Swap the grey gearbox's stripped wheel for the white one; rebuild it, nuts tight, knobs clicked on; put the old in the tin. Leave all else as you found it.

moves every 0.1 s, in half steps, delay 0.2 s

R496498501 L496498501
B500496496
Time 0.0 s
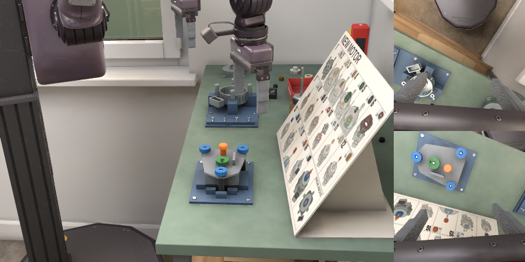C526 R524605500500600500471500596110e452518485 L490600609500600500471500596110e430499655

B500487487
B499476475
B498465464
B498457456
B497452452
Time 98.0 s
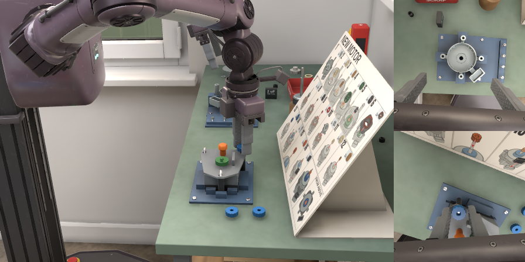C526 R519629493500600500524500403029e469534444 L511610591529595495485500401110e456525657

R500498500500614500500
R496500501500614500500e503498503
R489502506502616499500
R493498505500618500500
R494498502501616502500e505498507
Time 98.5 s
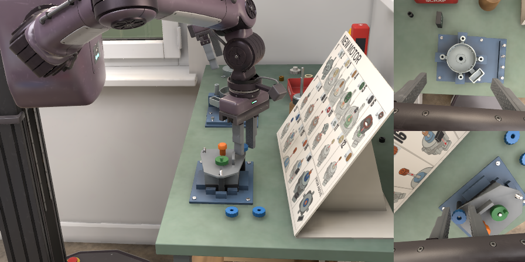C526 R520629492500600500424500435029e470534444 L512610590529595495485500401110e456525657

R498498501500616500500
R499498498500616500500e501496504
R499500498500616500500e502494506
R498498501500616500500
R496498501500616500500e503500503
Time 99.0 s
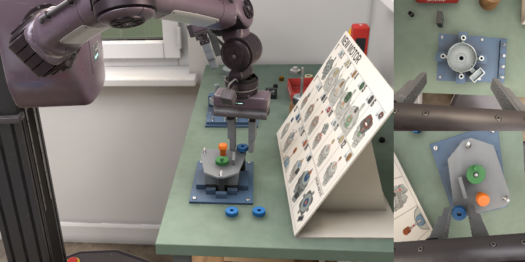C526 R519629493500600500409500540029e470534444 L511610591529595495485500401110e456525657

R498500501500616500500
R498498501500608500471
R497498499500566500500
hold
R498500501
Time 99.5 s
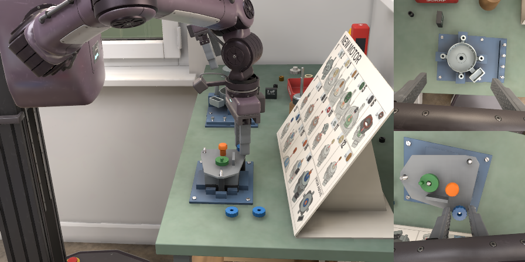C526 R519629493500600500494500600029e470535444 L511610591529595495485500401110e456525657

R497500499500500500500
hold
R497500499500492500500
R497500499500450500500
R497500499500406500500
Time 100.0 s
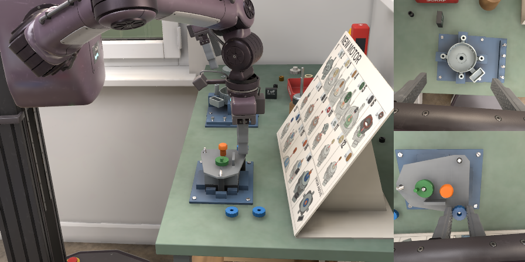C526 R519629493500600500504500600024e470535443 L511610591529595495485500401110e456525657

R497500499500388500500
R497500499500386500500
R497500499500386500500
R497500499500384500500e500486511
R497500499500384500500
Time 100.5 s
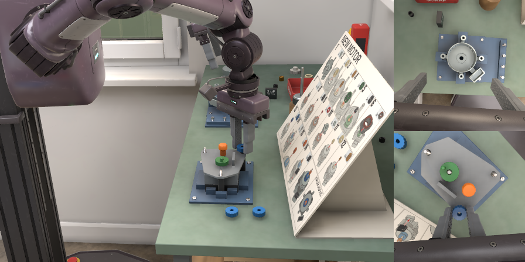C526 R519629493500600500430500571024e469530446 L511610591529595495485500401110e456525657

R497500499500384500500e503500503
R497500499500384500500
R497500499500384500500e505504502
R496500500500384500500e505504502
R496500500500384500500e505504502
